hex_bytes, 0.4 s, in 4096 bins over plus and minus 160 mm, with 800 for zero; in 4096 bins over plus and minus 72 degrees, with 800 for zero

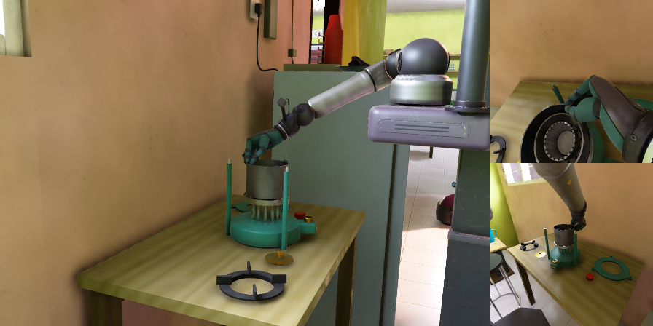R 22 239 1347, -32 72 -62, -86 6 51, 0, tips 15 41 124, 21 51 125, 4 51 124, -12 48 121, -28 49 110. Base. Camera 470, 0 18 98, 100 -2 0

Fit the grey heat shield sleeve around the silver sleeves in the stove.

7B280A856800800800FFF800800800800800800800800800800800800800800800800800800
